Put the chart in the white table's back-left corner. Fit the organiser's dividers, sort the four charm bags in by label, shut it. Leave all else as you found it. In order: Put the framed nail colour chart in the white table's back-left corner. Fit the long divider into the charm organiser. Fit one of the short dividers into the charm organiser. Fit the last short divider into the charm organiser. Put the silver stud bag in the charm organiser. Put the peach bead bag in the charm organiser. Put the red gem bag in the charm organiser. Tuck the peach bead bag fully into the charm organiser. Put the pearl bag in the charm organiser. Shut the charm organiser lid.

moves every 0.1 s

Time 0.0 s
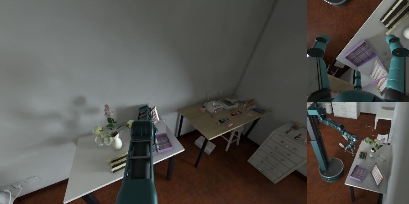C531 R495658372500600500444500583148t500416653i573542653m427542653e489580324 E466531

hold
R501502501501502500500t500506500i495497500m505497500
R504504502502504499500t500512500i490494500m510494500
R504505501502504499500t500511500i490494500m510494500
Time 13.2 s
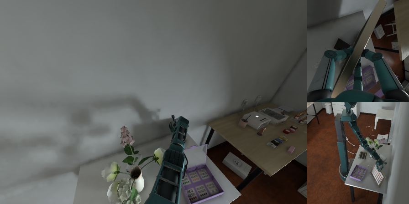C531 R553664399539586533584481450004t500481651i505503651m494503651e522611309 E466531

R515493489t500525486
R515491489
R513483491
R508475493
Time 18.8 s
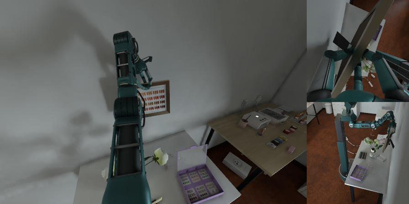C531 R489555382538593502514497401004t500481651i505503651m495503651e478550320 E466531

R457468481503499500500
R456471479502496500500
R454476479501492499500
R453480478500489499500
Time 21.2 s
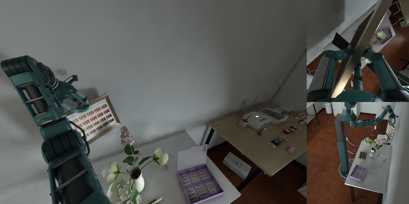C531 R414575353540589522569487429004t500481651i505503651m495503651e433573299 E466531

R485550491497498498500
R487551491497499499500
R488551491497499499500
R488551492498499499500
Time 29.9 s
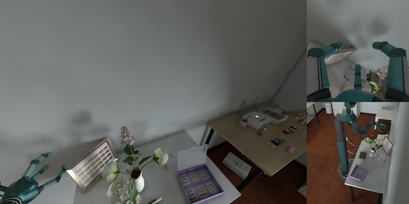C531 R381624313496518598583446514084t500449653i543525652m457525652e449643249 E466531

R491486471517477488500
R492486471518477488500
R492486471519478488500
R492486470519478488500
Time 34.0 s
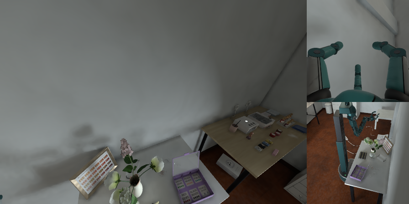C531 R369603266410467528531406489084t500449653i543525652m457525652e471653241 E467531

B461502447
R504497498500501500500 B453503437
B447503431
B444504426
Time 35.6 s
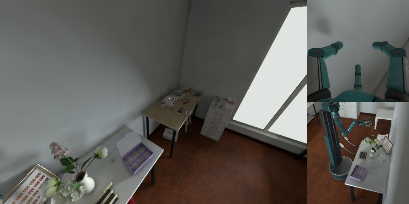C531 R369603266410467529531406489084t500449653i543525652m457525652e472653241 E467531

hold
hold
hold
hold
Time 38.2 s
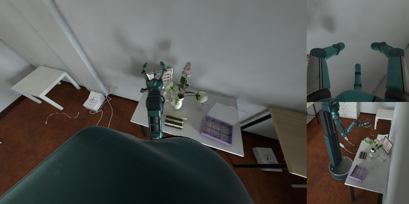C558 R503599369496474596486404474072t500456653i538522652m462522653e507645264 E538558

R549530484485502479500t500512500i490494500m510494500
R549530482484502478500t500513500i490494500m511494500
R549530480483501479500t500513500i490494500m511494500
R548531478482500480500t500506500i491495500m509495500
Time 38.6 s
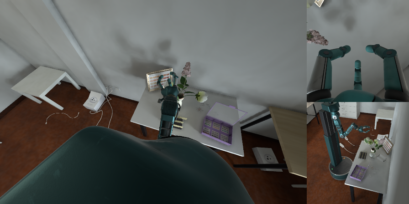C558 R523613362493498600457410495042t500472653i526515652m474515653e512646259 E538558

R546531476480500481500t500505500i496498500m505497500
R545531474479499483500t500501500m501500500
R543531472478498484500t500507498i494497498m506496497
R541533470477497485500t500501500i498499500m501499500
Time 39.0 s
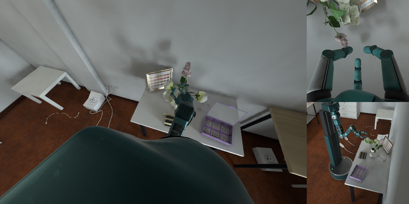C558 R543626352493528596435426517031t500477652i521512652m479512652e516646259 E538558

R537534468476496487500t500504498i496498498m505497498
R534535466476496488500t500498501i501501501m498501501
R531536465475495489500
R529538464475495490500
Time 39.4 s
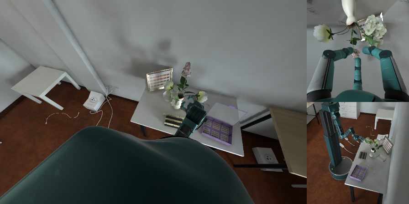C558 R557642337495560580422448534028t500478652i520511652m481511652e520646259 E538558

R527538463475494492500
R526538462475494493500
R525537462475493494500
R524537461474493494500
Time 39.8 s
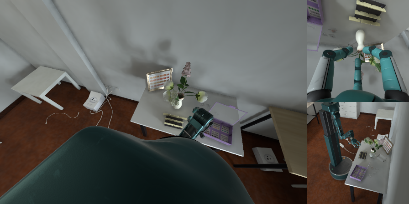C558 R569659321496584554414470541030t500477653i520512652m480512652e521646258 E538558

R523537459474493495500
R522536459475493496500
R521534459476493497500
R520532462477493497500
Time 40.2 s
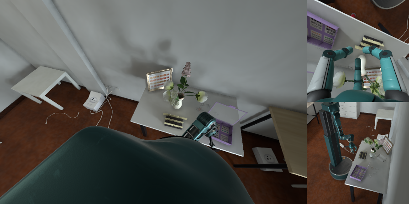C558 R579674302498598520408490538030t500477653i520512652m480512652e522646256 E538558

R515526470482494497500
R510518479487496498500
R505509489493498499500
hold
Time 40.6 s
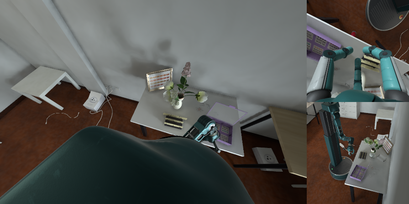C558 R584683292499600500406499533030t500477653i520512652m480512652e521646255 E538558

R500500500
hold
R500500500
B500500496
B501500489
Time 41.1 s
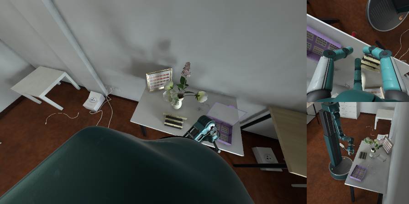C558 R584683292500600500406499533030t500477653i520512652m480512652e521646255 E538558

B502500481
B503500473
R501500500 B504500465
B505500457
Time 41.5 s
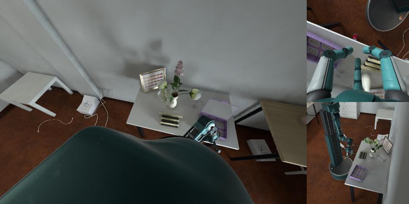C558 R584683292500600500406500533030t500477653i520512652m480512652e521646255 E538558

B505500450
R500500499 B506500444
R500500499 B506500438
B507500433
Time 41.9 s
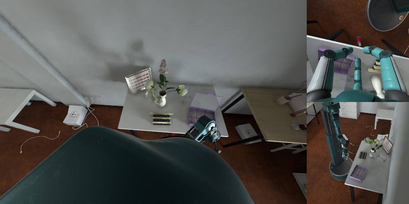C558 R584683292500600500406499533030t500477653i520512652m480512652e521646255 E538558

B507499428
B508499423
R501500500 B509499419
B509499417
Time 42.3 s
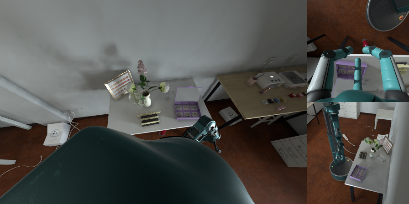C558 R584683292500600500406499533030t500477653i520512652m480512652e520646256 E538558

B509499415
B509499413
B509499413
B509499413
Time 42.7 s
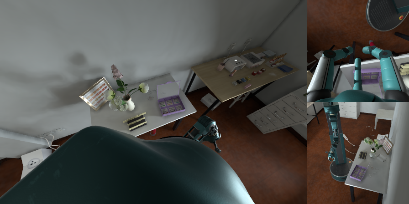C558 R584683292499600500406499533030t500477653i520512652m480512652e520646256 E538558

B509499413
B509499415
B509499418
B508499421
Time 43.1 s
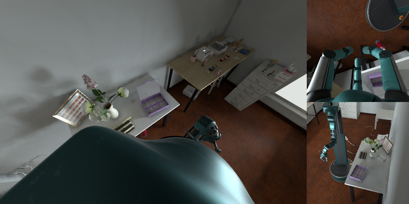C558 R584683292499600500406499533030t500477653i520512652m480512652e520646255 E538558

B508499425
B507499429
B507499434
B506500440
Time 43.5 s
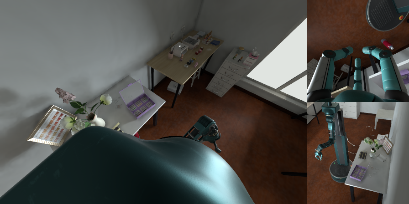C558 R584683292499600500406499533030t500477653i520512652m480512652e521646256 E538558

B506500446
R499500500 B505500453
B504500459
B503500467
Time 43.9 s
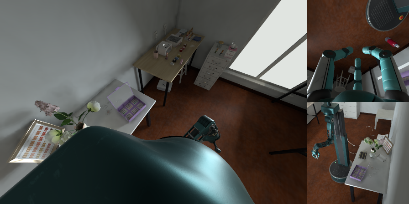C558 R584683292499600500406499533030t500477653i520512652m480512652e521646255 E538558

B503500475
B502500483
R499500501 B501500491
B501500499
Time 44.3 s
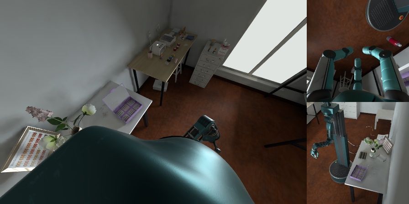C558 R584683292499600500406499533030t500477653i520512652m480512652e521646255 E538558

B503500507
B505500516
R501500501 B508500526
B511500535
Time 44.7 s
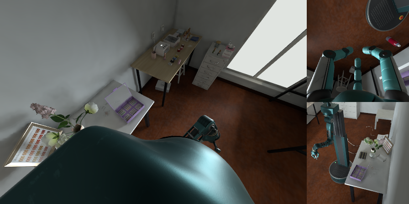C558 R584683292500600501406499533030t500477653i520512652m480512652e522646255 E538558

R500500502 B515500542
B517501549
B520501556
B522501563
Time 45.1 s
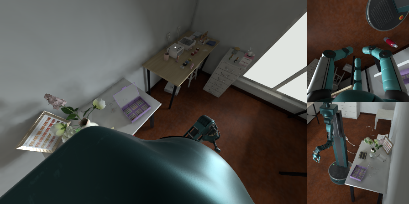C558 R584682292500600500406499533030t500477653i520512652m480512652e521646254 E538558

B524501568
B525502574
B527502578
R499500501 B528502581
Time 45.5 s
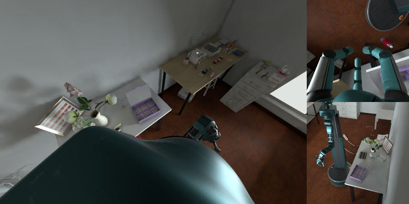C558 R583683292500600500406499533030t500477653i520512652m480512652e521646254 E538558

B529502583
B530502586
B530503587
R500500501500499500500 B530503587
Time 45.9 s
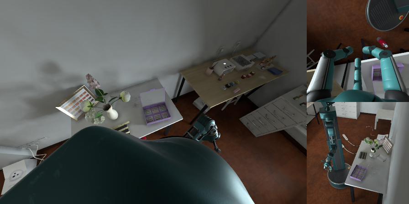C558 R583683293499600500406499533030t500477653i520512652m480512652e521646253 E538558

B530503585
B529502582
B528502580
B527502577
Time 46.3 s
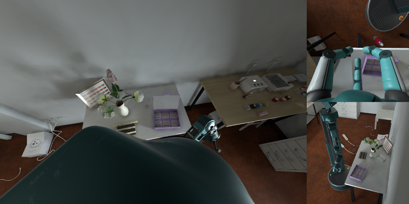C558 R583683293499600500405499532030t500477653i520512652m480512652e521646253 E538558

B526502573
B524502567
R500500499 B521502561
B519502554
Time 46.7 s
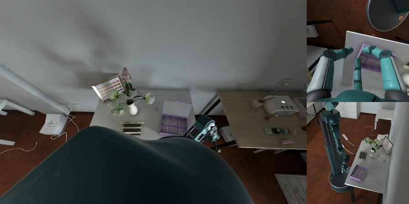C558 R583683292499600500405499532030t500477653i520512652m480512652e521646254 E538558

B517501547
B515501540
B511501533
B508501525
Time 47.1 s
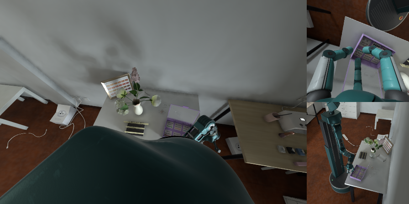C558 R583683292499600500405499532030t500477653i520512652m480512652e521646254 E538558

R500500499500501500500 B505501516
B503501508
hold
hold
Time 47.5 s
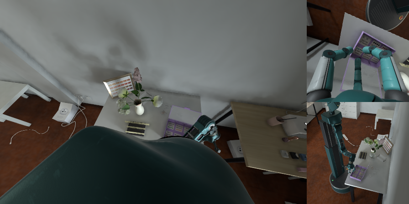C558 R584683292499600500406499533030t500477653i520512652m480512652e522646255 E538558

B500500500
R500503500
R500509500e500509500
R500517500e500518500
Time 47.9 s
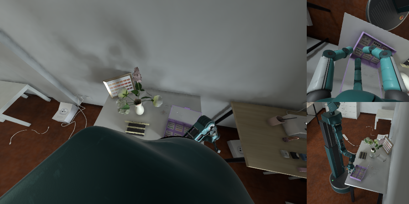C558 R584683292499600500406499533030t500477653i520512652m480512652e521645255 E538558

R500523500e500523500
R500527500e499522499
R500526500e499522499
R500522500e500522500
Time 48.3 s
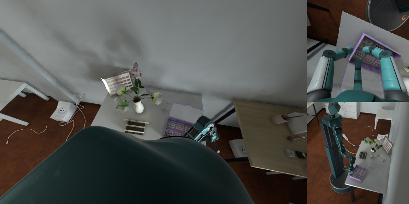C558 R584685292499600500406499533030t500477653i520512652m480512652e521645255 E538558

R500521500e500522500
R500521500e500522500
R500521500e500522500
R500521500e500522500
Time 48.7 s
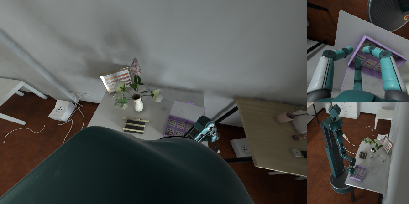C558 R584684292500600500406499533030t500477653i520512652m480512652e521645255 E538558

R500522500e500522500
R500521500e500522500
R500516500e501521501
R500508500e501513501
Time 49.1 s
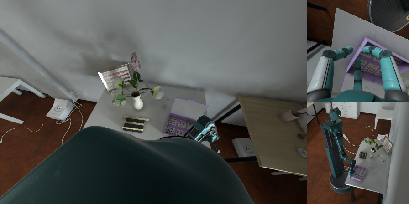C558 R584683292499600500406499533030t500477653i520512652m480512652e521645255 E538558

hold
hold
hold
hold
R494507505500498500500
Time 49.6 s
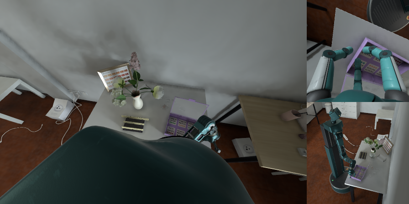C558 R584683292500600500406499533030t500477653i520512652m480512652e521646255 E538558

R489515510500497500500
R489520510500497499500
R493520506500498499500
R497519503500499500500
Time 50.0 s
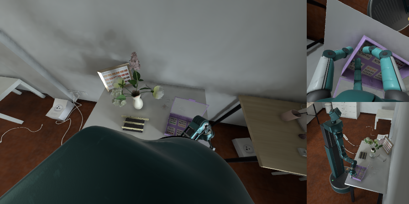C558 R580690296500600500404500529030t500477653i520512652m480512652e519646254 E538558

R499516501
R500510500
hold
hold
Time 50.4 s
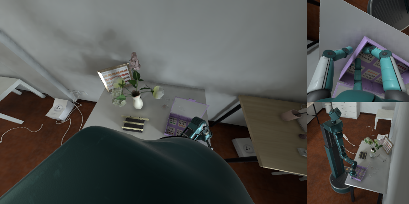C558 R580694296500600500404500529029t500477653i520511652m480512652e518646253 E538558

hold
Rt500506499i496498500m504498500
Rt500506499
Rt500505500
Rt500504500i496498500m504498500
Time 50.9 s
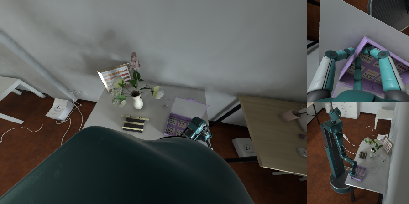C558 R580694296500600500404500529021t500483652i516509652m483510652e518646253 E538558

Rt500504500i496498500m504498500
Rt500504500i496498500m504498500
Rt500504500i496498500m504498500
Rt500504500i496498500m504498500
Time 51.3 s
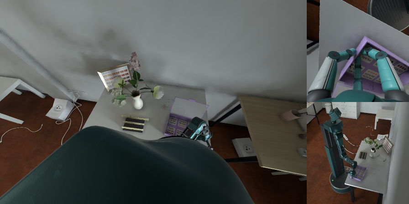C558 R580694296500600500404500529011t500487652i512507652m487507652e518646253 E538558

Rt500504500i496498500m504498500
Rt500499500i496498500m504498500
Ri495497500m504497500
Ri495497500m500500499
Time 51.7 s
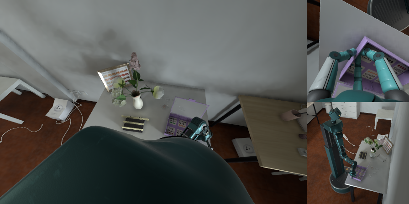C558 R580694296500600500404500529006t500487653i509505653m491505653e518646253 E538558

Rt500501499i498499499m501499499
Rt500512494i486492490m513492491
Rt500522488i475486479m525485481
Rt500528482i468482470m532482472
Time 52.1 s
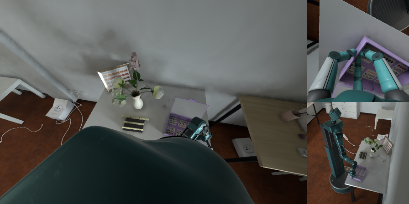C558 R580695296500600500404500529000t500489652i506503651m494503650e518646253 E538558

Ri469482471
hold
Rm529483474
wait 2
R504499493500504500500
R507499485500508500500
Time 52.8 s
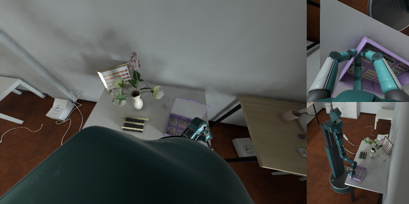C558 R581694294500600500405500532000t500490651i505503651m495503650e518646253 E538558

R509499481500510500500
R509499481500510500500
R509499482500510500500
R507499484499509500500
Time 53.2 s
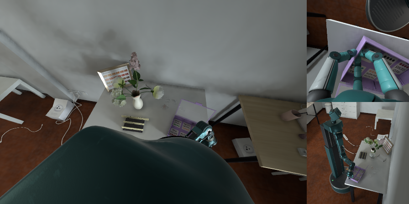C558 R584694286500600500411500545000t500490651i505503651m495503650e519647252 E538558

R504499490
R502499497500502499500
hold
R500499500
Rt500520488i476486481m523487482
Rt500507497i491495495m509495495
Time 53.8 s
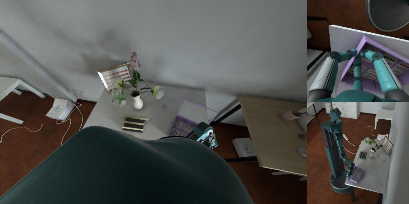C558 R585694285500600500412500548000t500490652i505503651m495503650e519647252 E538558

Rt500499500i501500500m499500500
Rt500499500
Rt500499499i501501499m499501499
Rt500499499i501501499m499501499
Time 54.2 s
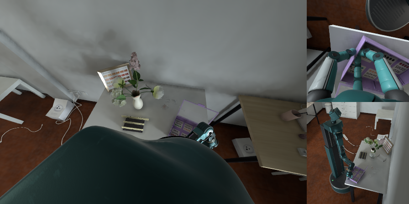C558 R585694285500600500412500548004t500486652i508504652m492504651e519647252 E538558

Rt500495499i506503500m494503500
Rt500492500i508505501m491505501
Rt500494501m491505502
Rt500499501i505503501m495503502
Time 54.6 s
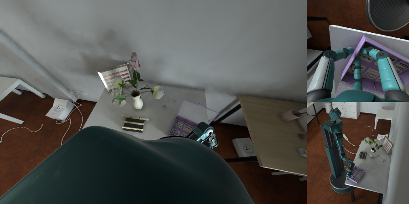C558 R585694285501600500412500548021t500479652i515509652m484509652e519647252 E538558

Rm498501501
hold
hold
R499488500t500498500i502501500m498501500
R496476502500499501500t500496500i504502500m497502500
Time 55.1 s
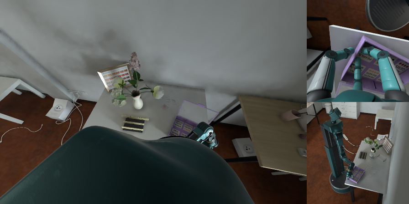C558 R585692285500600500412500548022t500481653i517510653m483510653e519647252 E538558

R484471511500496503500
R468476520501492505500
R456484527501489506500
R450492529501488507500
